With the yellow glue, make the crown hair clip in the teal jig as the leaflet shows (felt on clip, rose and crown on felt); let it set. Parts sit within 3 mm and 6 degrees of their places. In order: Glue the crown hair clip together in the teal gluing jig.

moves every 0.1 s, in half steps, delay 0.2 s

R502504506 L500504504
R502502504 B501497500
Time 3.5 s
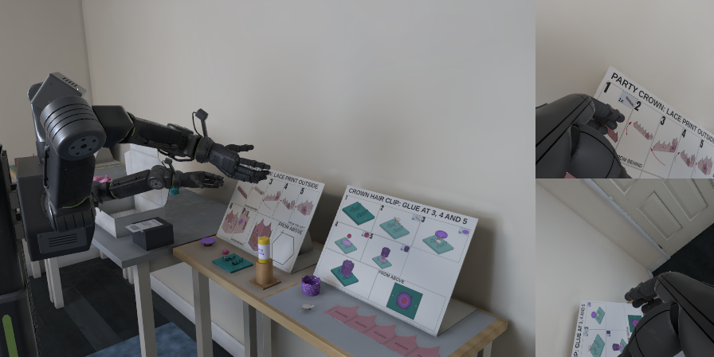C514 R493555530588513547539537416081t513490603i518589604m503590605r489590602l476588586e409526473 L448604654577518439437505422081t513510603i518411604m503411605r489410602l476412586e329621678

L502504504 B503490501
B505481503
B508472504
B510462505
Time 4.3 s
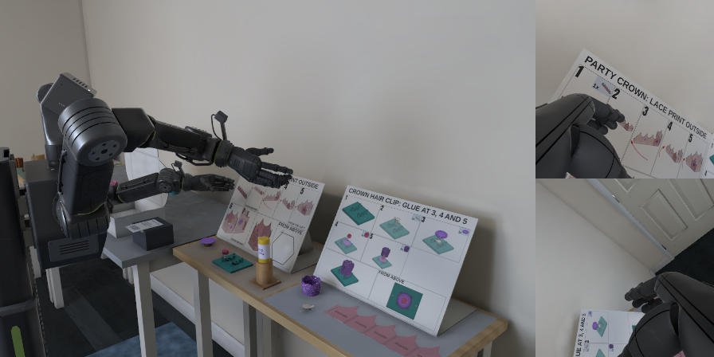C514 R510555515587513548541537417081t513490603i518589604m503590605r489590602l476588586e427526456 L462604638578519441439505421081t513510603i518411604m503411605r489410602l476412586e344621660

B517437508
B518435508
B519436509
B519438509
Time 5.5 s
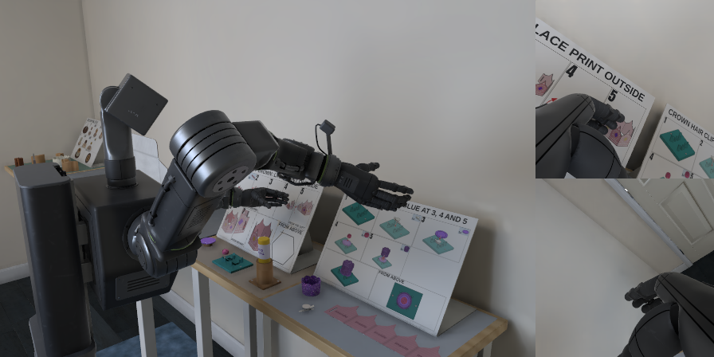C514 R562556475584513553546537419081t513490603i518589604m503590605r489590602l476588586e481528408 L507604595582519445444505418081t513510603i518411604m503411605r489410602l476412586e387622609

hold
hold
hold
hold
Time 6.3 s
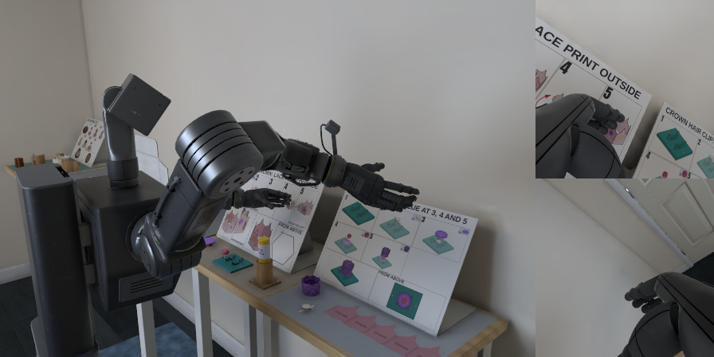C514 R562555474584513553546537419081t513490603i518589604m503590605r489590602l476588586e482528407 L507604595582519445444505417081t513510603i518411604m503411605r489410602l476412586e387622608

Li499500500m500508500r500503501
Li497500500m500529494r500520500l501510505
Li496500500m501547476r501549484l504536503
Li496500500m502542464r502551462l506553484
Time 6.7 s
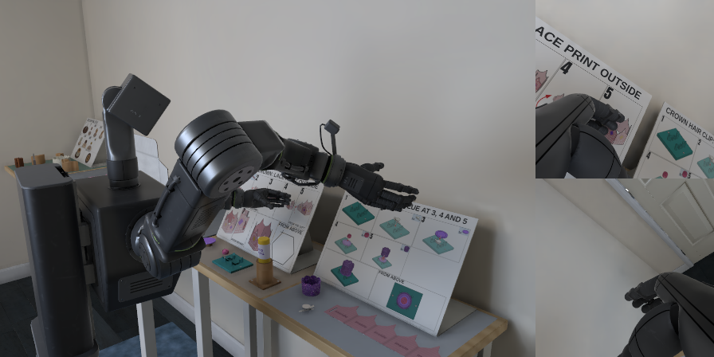C514 R562555474584513553546537419081t513490603i518589604m503590605r489590602l476588586e482528407 L507604595582519445444505417081t513510603i517411604m503421605r489416603l477414587e387622608

Lm502524467r502534457l505543462
Lr501510472l502519463
Lm500502493l501503480
Lm500500495r500500498l500499493
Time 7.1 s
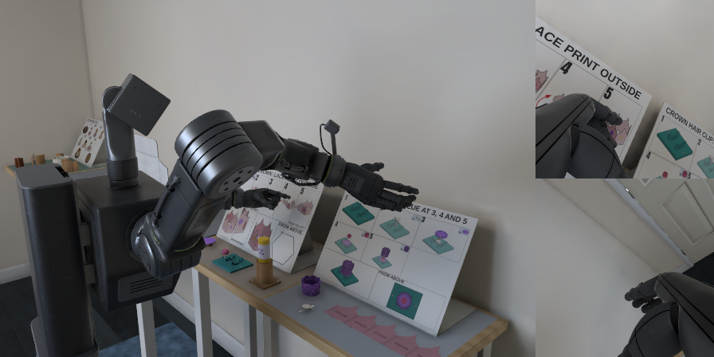C514 R562555474584513553546537419081t513490603i518589604m503590605r489590602l476588586e482528407 L507604595582519445444505417060t513511603i513412604m505463567r491467561l482468558e387622608

L500502496502502500500t500497501i500504501r500499496
L506506488508510498500t500491501i500510501l500499498
L513510478514518498500t500489501i500512501
L519514467520526497500t500488500i500509499r500500499
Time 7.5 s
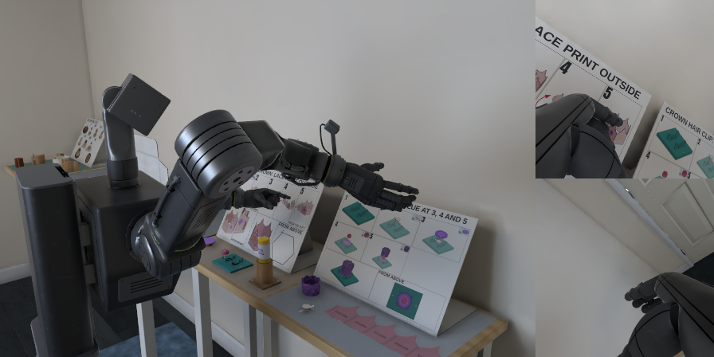C514 R562555474584513553546537419081t513490603i518589604m503590605r489590602l476588586e482528407 L508604594581519444442506419054t513507604i513418606m505463562r491466557l482467551e388622608

L523514459524532497500t500489500i500508499
L523516457526534497500t500488500i500510500
L523516457528534497500t500487500i500513500
L523518455528534497500t500489500i500512500
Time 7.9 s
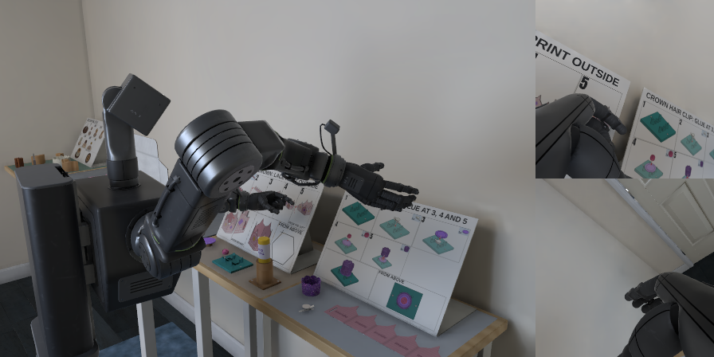C514 R562555474584513553546537419081t513490603i518589604m503590605r489590602l476588586e482528407 L512607587570526433429518432033t513493605i513430605m505463562r491466556l482467550e392615612

L525516455528534497500t500491500i500505500
L525516457526534497500t500493500i500505500
L523516463526532497500t500494499i501510498r500500499l500500499e567348526
L521516469528530497500t499500500i500502500e574364510
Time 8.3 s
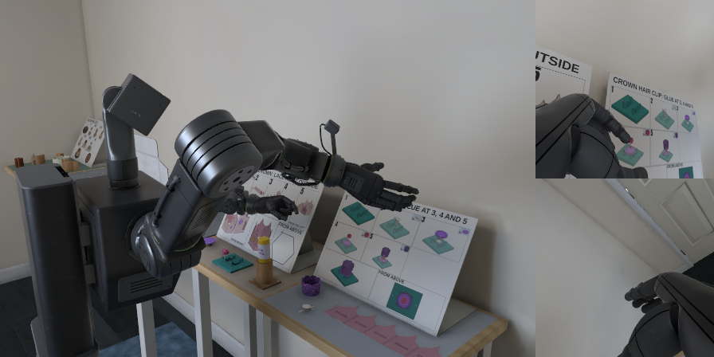C514 R562555475584513553546537419081t513490603i518589604m503590605r489590602l476588586e482528407 L516610577555536425417529453016t513481605i513440606m505463562r491466556l482467550e400599618

L519518463528532497500t500495499i500505499e576390493
L521518457530534497500t501481494i502516494m500500498r500500498l500500499
L523520455530534499500t500499500i499498500m500500501r500500501l500500501
L523520455528534499500t500505501m500500501r500500501
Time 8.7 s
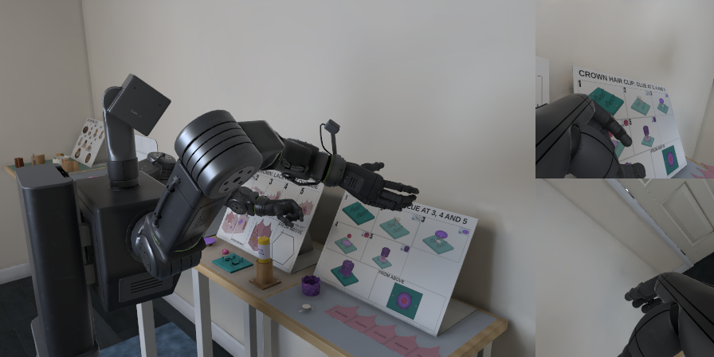C514 R562555474584513553546537419081t513490603i518589604m503590605r489590602l476588586e482528407 L519613571542547422411538475004t513473603i514450604m505463562r491466555l482467549e414579618

L522520453528534497500m500500501
L520520453528534497500
L520520453528534497500
L520520453528534497500
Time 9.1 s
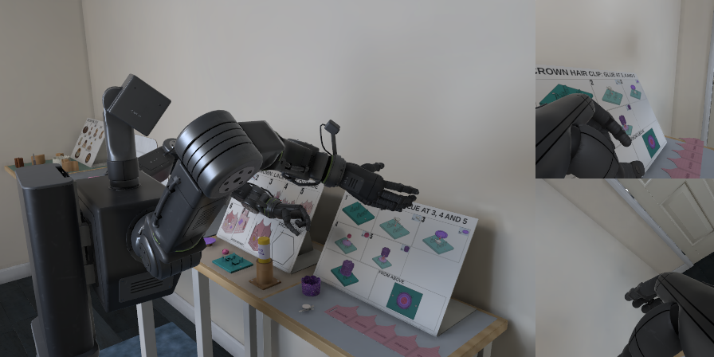C514 R562555474584513553546537419081t513490603i518589604m503590605r489590602l476588586e482528407 L523617563526560424409542502011t513478604i512444605m505463563r491466556l482467550e427571613

L520522451528534497500e565478460
L520522451528534497500e563484458
L518524451528534497500e559490458
L516524453528534497500e557494456
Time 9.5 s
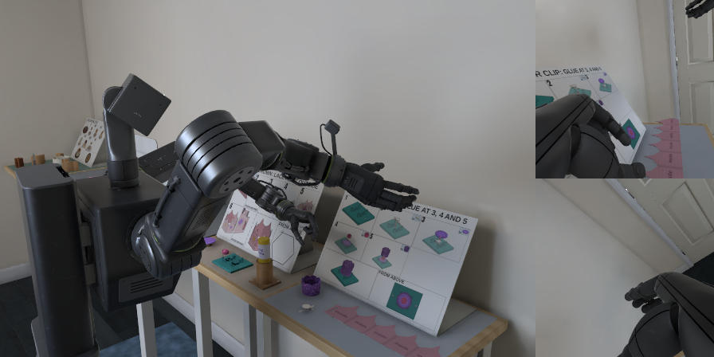C514 R562555474584513553546537419081t513490603i518589604m503590605r489590602l476588586e482528407 L527621555512572431413541528012t513478604i512444605m505463562r491466556l482467550e439567606

L514524453528534495500e555498456
L514526453528534495500e551500454
L512526452526534495500e550498450
L510530454526534497500e548504450
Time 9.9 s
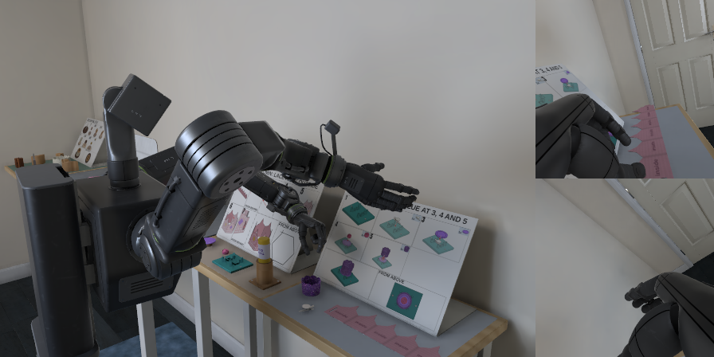C514 R562555474584513553546537419081t513490603i518589604m503590605r489590602l476588586e482528407 L530626547500582443423536553012t513478604i512444605m505463562r491466556l482467550e449567598

L506532454528534497500e542506453
L503534456528534497500e541512455
L501536460528532495500e539512455
L495540464528532495500e531514461
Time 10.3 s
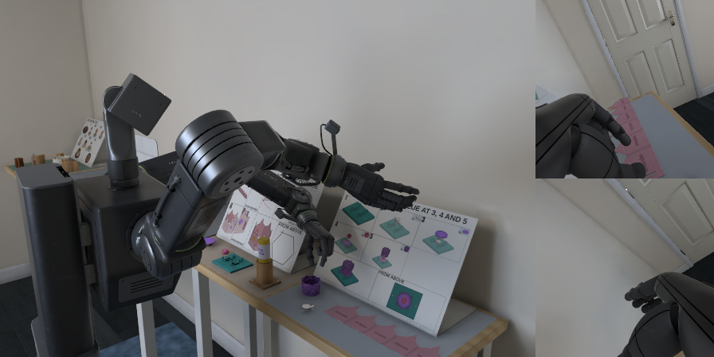C514 R563555474584513553546537419081t513490603i518589604m503590605r489590602l476588586e482528407 L531632539491591459437527573012t513478604i512444605m505463562r491466556l482467550e457568589

L491544468526534495500e529520463
L489546476526534495500e525520465
L485548482526534497500e521520467
L488544486524530497500e517520471
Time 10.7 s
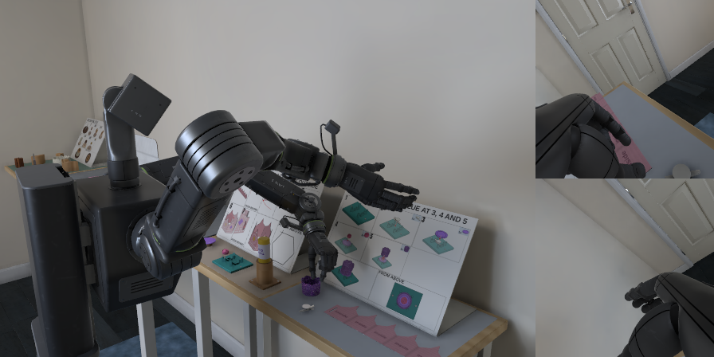C514 R562555474584513553546537419081t513490603i518589604m503590605r489590602l476588586e482528407 L530640534487596477455515588012t513478604i512444605m505463562r491466556l482467550e462572582

L490536490520524497500e513518478
L494524496514514498500e508514488
Le502502494
hold
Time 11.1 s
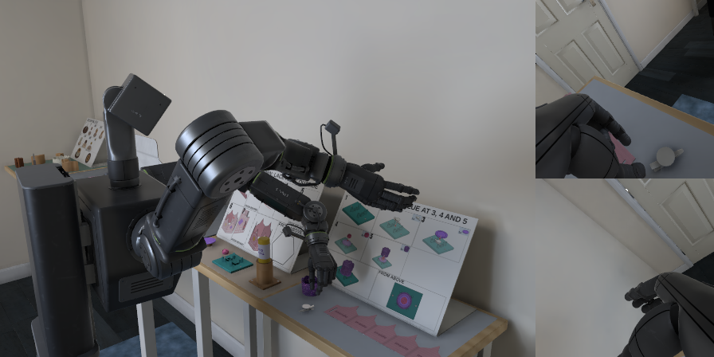C514 R563555474584513553546537419081t513490603i518589604m503590605r489590602l476588586e482528407 L529646532486599491470504595012t513478604i512444605m505463562r491466556l482467550e465576578

hold
hold
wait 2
L494502500
hold
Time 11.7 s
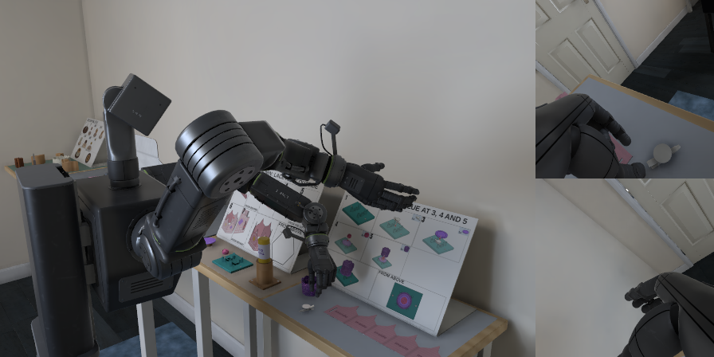C514 R562555474584513553546537419081t513490603i518589604m503590605r489590602l476588586e482528407 L528647532486599492470503595012t513478604i512444605m505463562r491466556l482467550e465576578

hold
hold
L498516498
L496530498e500530504
L496540496
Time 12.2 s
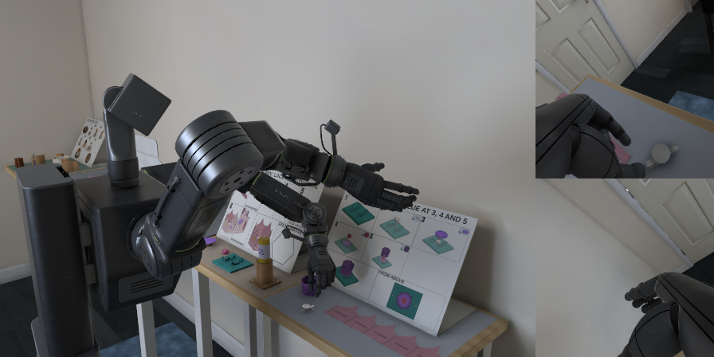C514 R562555474584513553546537419081t513490603i518589604m503590605r489590602l476588586e482528407 L528647532486599492470503595012t513478604i512444605m505463562r491466556l482467550e465576578

L494542498
L494538496498500500500e500534500
L494532498e498532502
L496520498
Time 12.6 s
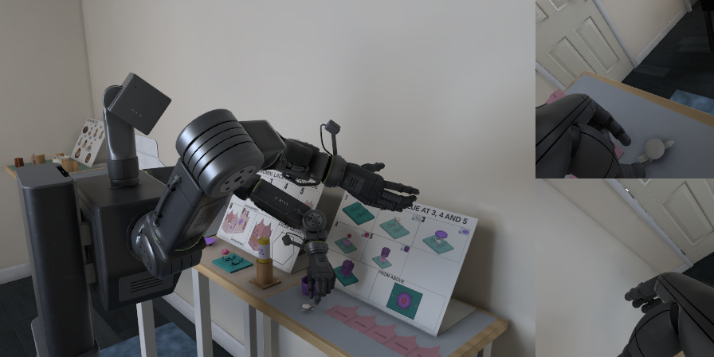C514 R563555474584513553546537419081t513490603i518589604m503590605r489590602l476588586e482528407 L528654532486599492470503595012t513478604i512444605m505463562r491466556l482467550e465583578

L496510500
hold
hold
L498504500t500496500i500504500
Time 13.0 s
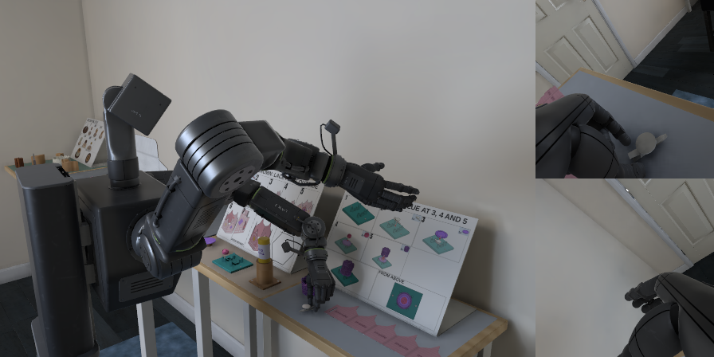C514 R562555474584513553546537419081t513490603i518589604m503590605r489590602l476588586e482528407 L527657531486599492470504595012t513478604i512444605m505463562r491466556l482467550e465586579

L498506500
hold
Lt500495500i501504500
hold
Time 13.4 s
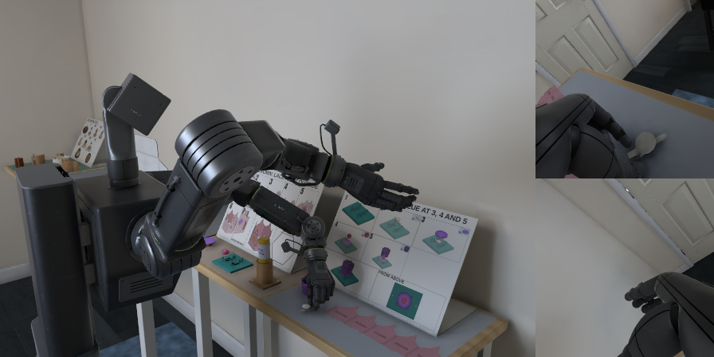C514 R562555474584513553546537419081t513490603i518589604m503590605r489590602l476588586e482528407 L527657531486599492470504595009t513477604i513447605m505463562r491466556l482467550e465586579

Lt500495500i501504500
Lt500494499i500504500
Lt500493499i500504500
Lt500493499i500504500
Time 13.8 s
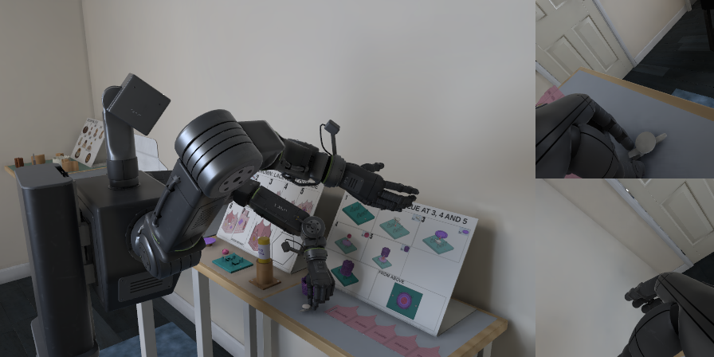C514 R562555474584513553546537419081t513490603i518589604m503590605r489590602l476588586e482528407 L527657532486599492470503595006t513476605i514451605m505463562r491466556l482467550e465586578

Li500504500
Lt499494500i500504500
Lt499494500i500504500
Lt499493500
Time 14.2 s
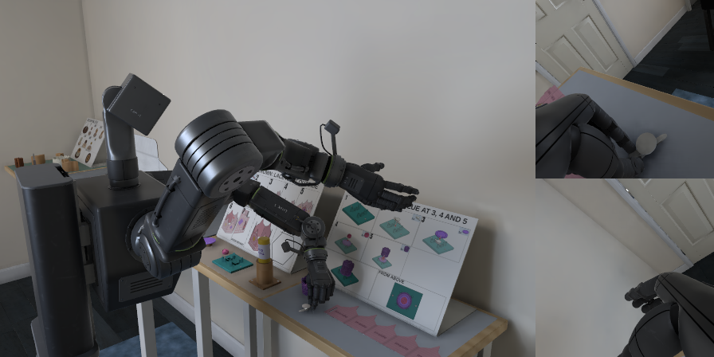C514 R562555474584513553546537419081t513490603i518589604m503590605r489590602l476588586e482528407 L527657531486599492470503595001t513473605i514455606m505463562r491466556l482467550e465586578

L498506498t500495498l501500499
Lt500495498m500500499r500500499
L498504500m500500498r500500498l501500498
L498500500
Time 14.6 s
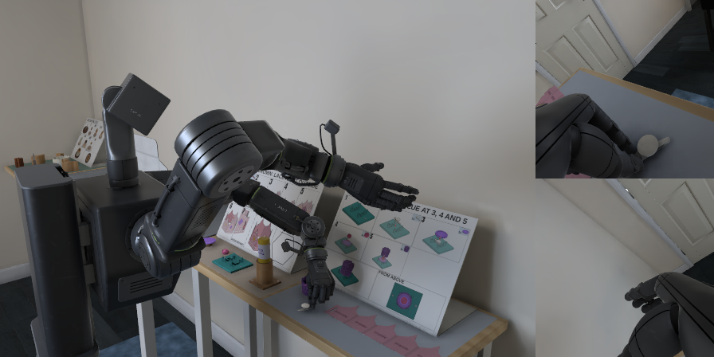C514 R562555474584513553546537419081t513490603i518589604m503590605r489590602l476588586e482528407 L527657531486599492470503595000t513473605i514457605m505463562r491466556l482467550e465586578

L498496500l500500499
L498490498
L496484500
L496480500
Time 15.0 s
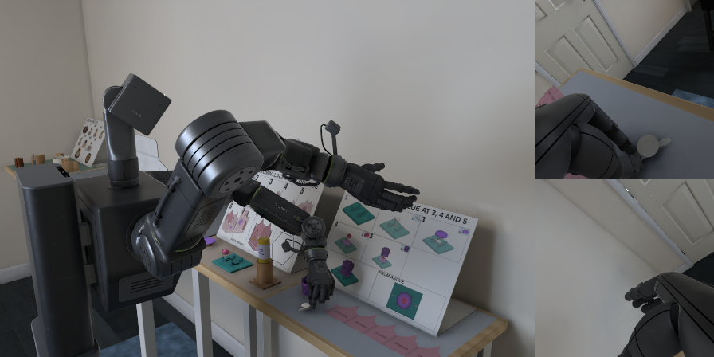C514 R563555474584513553546537419081t513490603i518589604m503590605r489590602l476588586e482528407 L527656531486599492470504595000t512472605i514457605m505463560r491466554l482467548e465585579

L496486500
hold
hold
L498500502
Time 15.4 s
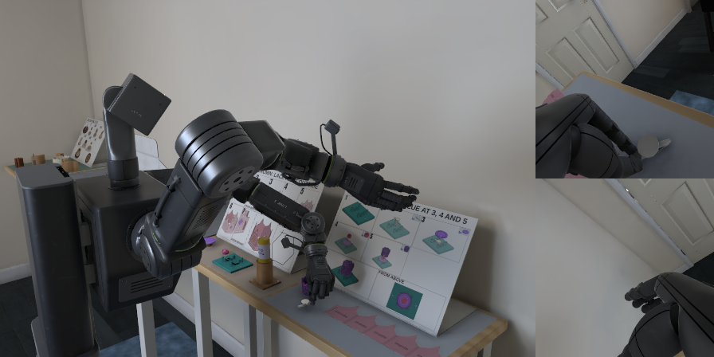C514 R563555474584513553546537419081t513490603i518589604m503590605r489590602l476588586e482528407 L527653531486599492470504595000t512472605i514457605m505463560r491466554l482467548e464583579

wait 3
L502492504496492496500
L506484508490484492500
L508474514484474487500
L509468520481468485500
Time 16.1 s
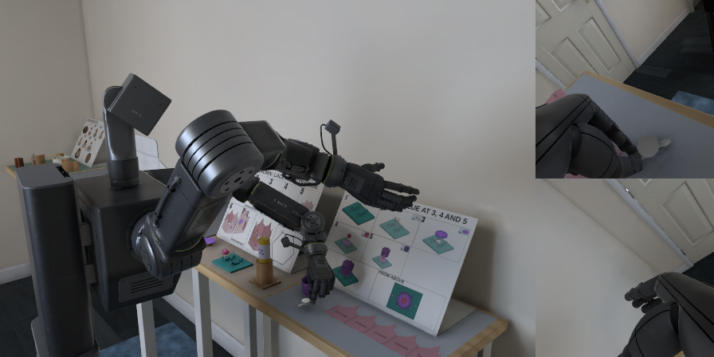C514 R563555474584513553546537419081t513490603i518589604m503590605r489590602l476588586e482528407 L528652532488599489466507594000t512472605i514457605m505463560r491466554l482467548e463583581

L509464524479466485500
L507462528479464485500
L505460534479464485500
L503458538479464485500
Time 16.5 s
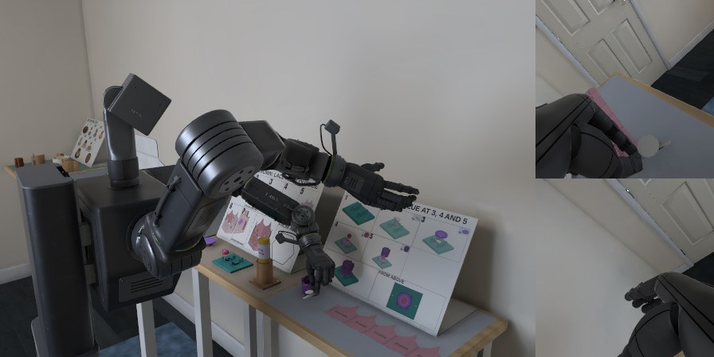C514 R562555474583513554546537419081t513490603i518589604m503590605r489590602l476588586e482528407 L531645535501597476449521584000t512472605i514457605m505463560r491466554l482467548e457581591

L501458542481464485500
L497460544482462487500
L494460548484462487500
L490462552484460489500
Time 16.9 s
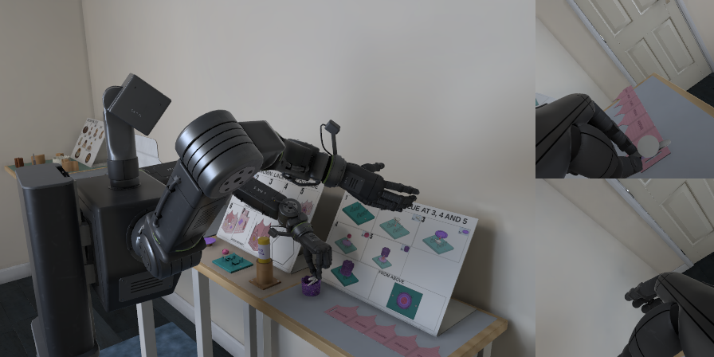C514 R562555474583513554546537419081t513490603i518589604m503590605r489590602l476588586e482528407 L532638542516593467435535567000t512472605i514457605m505463560r491466554l482467548e448579600

L486464557486460488500
L482466559486460490500
L478468561488460492500
L474470563490460494500
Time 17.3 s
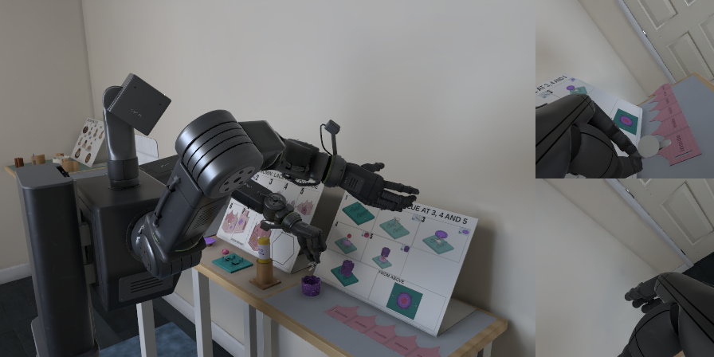C514 R562555474583513554546537419081t513490603i518589604m503590605r489590602l476588586e482528407 L531630552531588464423546545000t512472605i514457605m505463560r491466554l482467548e437577608

L468474565490458494500
L462478567492458496500
L456484569492456500500
L452490572494458502500
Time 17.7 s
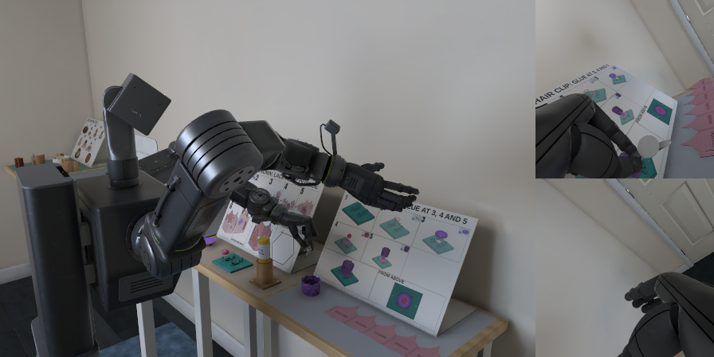C514 R562555474583513554546537419081t513490603i518589604m503590605r489590602l476588586e482528407 L526625564543584468416551521000t512472605i514457605m505463560r491466554l482467548e427572613

L446496570494458504500
L442502570496458508500
L436510568496458512500
L432516566496458514500e442480506
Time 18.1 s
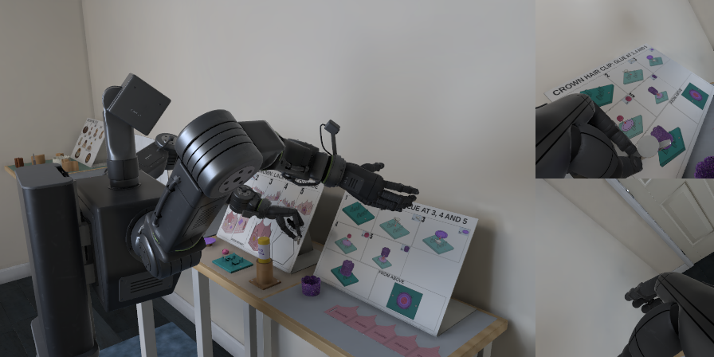C514 R562555474584513554546537419081t513490603i518589604m503590605r489590602l476588586e482528407 L518623577549584477413549496000t512472605i514457605m505463560r491466554l482467548e416567616

L428522562499460518500e436496508
L424528559499460520500e436506508
L422534555499462524500e436518508
L420540551499464526500e434528508
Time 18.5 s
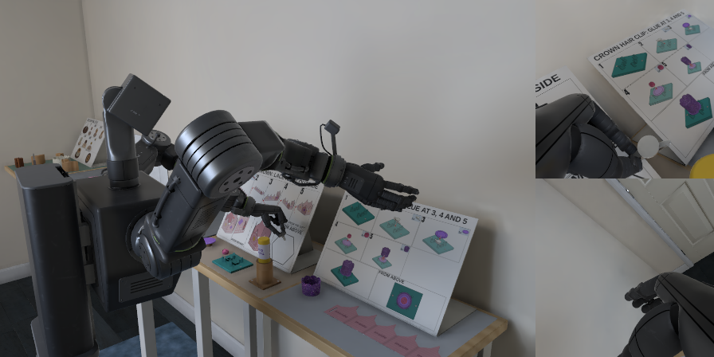C514 R562555474584513554546537419081t513490603i518589604m503590605r489590602l476588586e482528407 L505627589545588488413541472000t512472605i514457605m505463560r491466554l482467548e404566618

L418546547499466528500e436538506
L415550543497468530500e440542502
L415554539497468532500e446546500
L417556535497470532500e454540498
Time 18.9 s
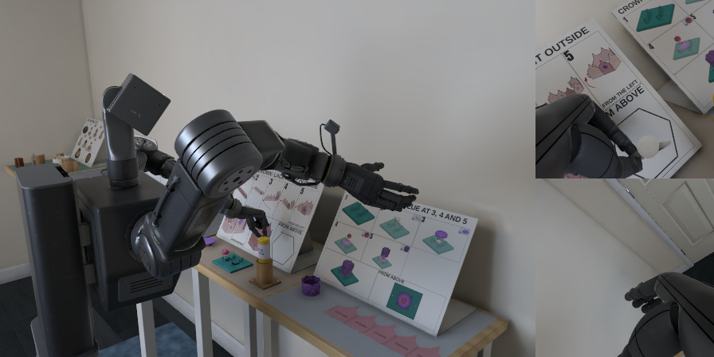C514 R562555474583513554546537419081t513490603i518589604m503590605r489590602l476588586e482528407 L490634599532595495416526453000t512472605i514457605m505463560r491466554l482467548e392573619

L417560533497472534500e460530497
L421560529497474534500e468524497
L431554522497478530500
L446544516497482524500
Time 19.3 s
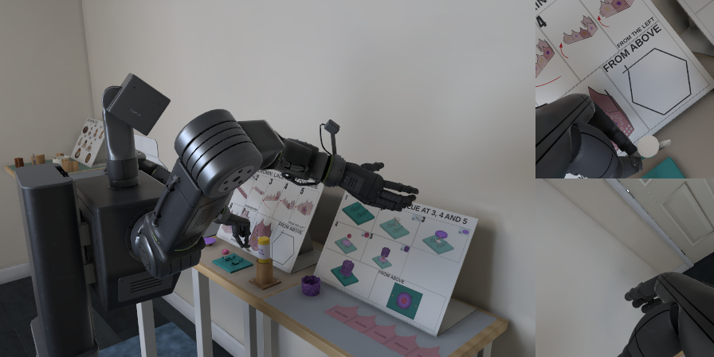C514 R562555474584513553546537419081t513490603i518589604m503590605r489590602l476588586e482528407 L475644605513599498422509438000t512472605i514457605m505463560r491466554l482467548e384579619

L468526509499488516500
hold
hold
hold
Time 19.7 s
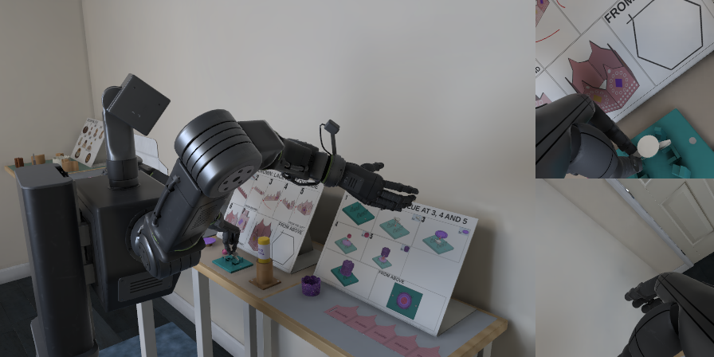C514 R562555475584513553546537419081t513490603i518589604m503590605r489590602l476588586e482528407 L468650607502600497428500431000t512472605i514457605m505463560r491466554l482467548e383581619

hold
hold
hold
L500502498
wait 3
L496504500502498500500
L492504500504496500500
L488504500504496500500
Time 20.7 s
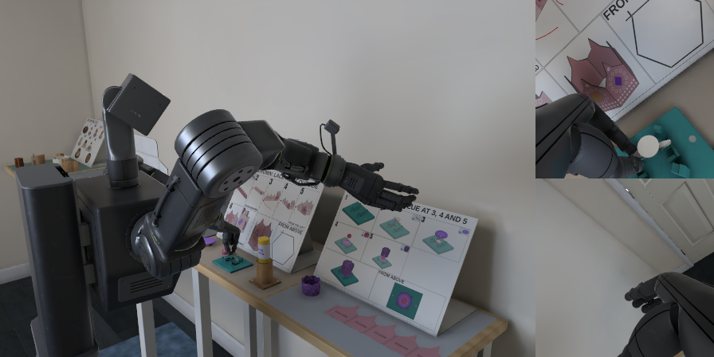C514 R562555474584513553546537419081t513490603i518589604m503590605r489590602l476588586e482528407 L468650607502600497428500431000t512472605i514457605m505463560r491466554l482467548e383581619

L488504500504496500500
L492504498504496498500
hold
L498502498
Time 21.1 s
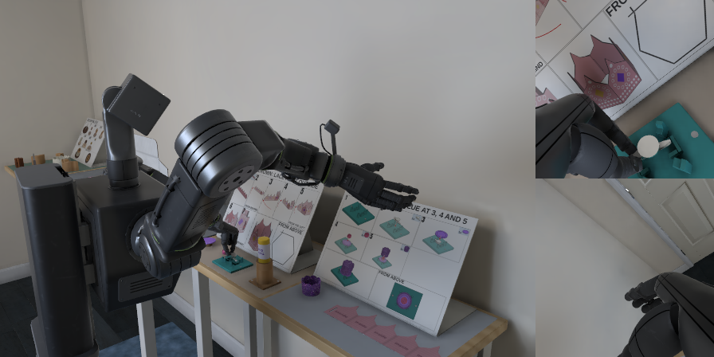C514 R562555474584513553546537419081t513490603i518589604m503590605r489590602l476588586e482528407 L466650608502600500429501429000t512472605i514457605m505463560r491466554l482467548e382582619

hold
hold
L498506498
L498512498500498500500
L498514498
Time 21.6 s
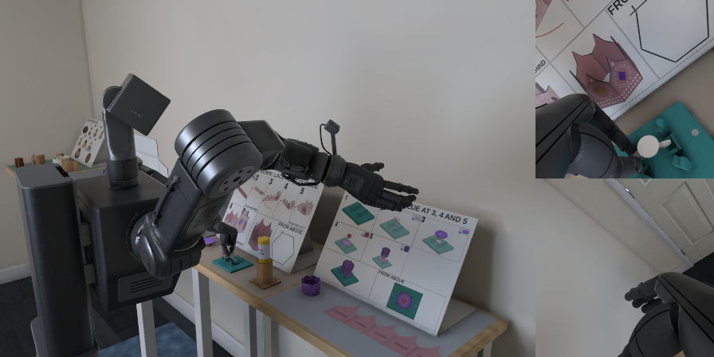C514 R562555474584513553546537419081t513490603i518589604m503590605r489590602l476588586e482528407 L466651607503600501430502429000t512472605i514457605m505463560r491466554l482467548e382582619

L498514500
L498510500
hold
hold
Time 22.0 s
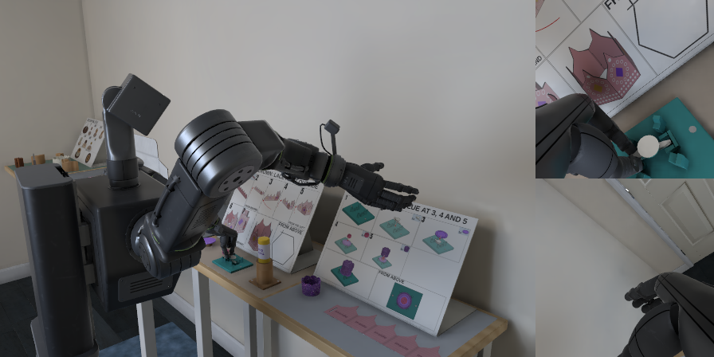C514 R562555475584513553546537419081t513490603i518589604m503590605r489590602l476588586e482528407 L466653608503600501431502428000t512471605i514457605m505463560r491466554l482467548e383582619

hold
Lt501498500i500501500
Lt500501500i500500501
Li500499500
Lt500502500i500499500
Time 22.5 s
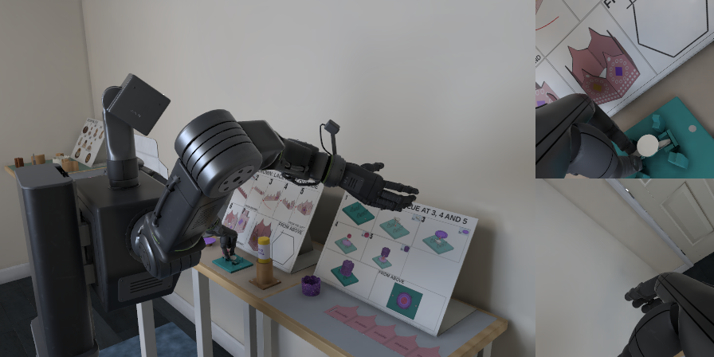C514 R562555474584513553546537419081t513490603i518589604m503590605r489590602l476588586e482528407 L466653608503600501431502428000t513471605i514456606m505463560r491466554l482467548e383582619

Lt500503500i500497500
Lt500504500i499496500
Lt500509500i498485500m500500501r500500501l500500501
Lt500510500i498483499
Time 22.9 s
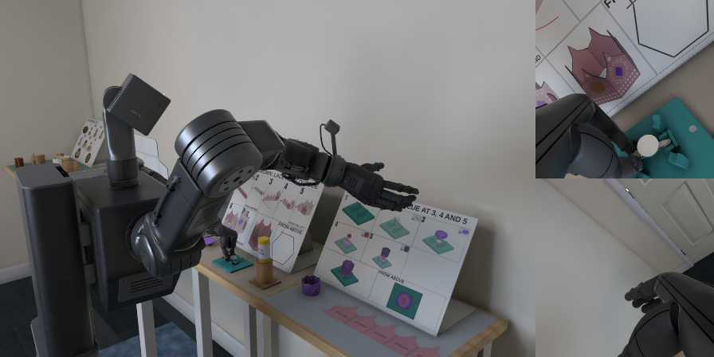C514 R562555475584513553546537419081t513490603i518589604m503590605r489590602l476588586e482528407 L466653608503600501431502428000t513471604i514457606m505463560r491466554l482467548e383582619

Lt499511500i498483497m500500502
Lt499511501i498484499r500500501
Lt499505502i499491501l500500501
Lt499502502i499495503
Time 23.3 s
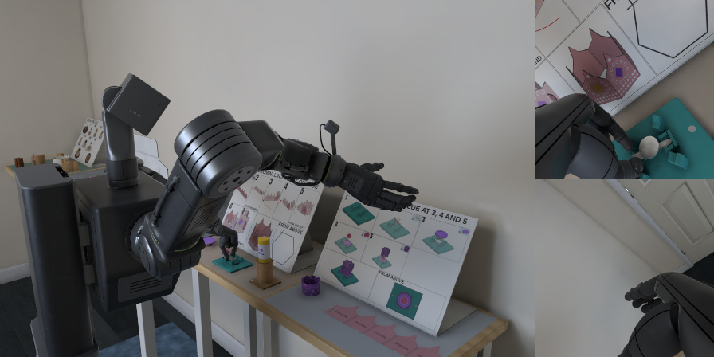C514 R562555474584513553546537419081t513490603i518589604m503590605r489590602l476588586e482528407 L466652607503600501431503428006t513474603i513447603m505463562r492466555l482467549e383582619

L496494500t500501501i500497503
L496476502498498498500
L478460513494494492500i500500502
L451452526489488484500i500502501
